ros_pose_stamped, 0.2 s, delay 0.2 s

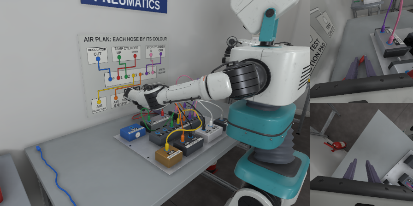R 401 -439 172, 0 0 -100, -46 89 0, 36. L 618 -2 11, 0 -80 -60, -100 1 -1, 23. Base. Camera -167 799 462, 67 -66 -33, -70 -71 1
right_pose: {position: {x: 0.4011, y: -0.4388, z: 0.1720}, orientation: {x: -0.236, y: 0.972, z: 0.001, w: 0.000}}
right_gripper: {position: 0.0356}
left_pose: {position: {x: 0.6179, y: -0.0016, z: 0.0113}, orientation: {x: 0.629, y: -0.637, z: 0.316, w: 0.315}}
left_gripper: {position: 0.0232}
base: {forward: 0.0000, left: 0.0000, turn_left: 0.000}

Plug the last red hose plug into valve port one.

left_pose: {position: {x: 0.6177, y: -0.0002, z: 0.0181}, orientation: {x: 0.632, y: -0.636, z: 0.313, w: 0.312}}
left_gripper: {position: 0.0000}
base: {forward: 0.0001, left: -0.0001, turn_left: 0.000}
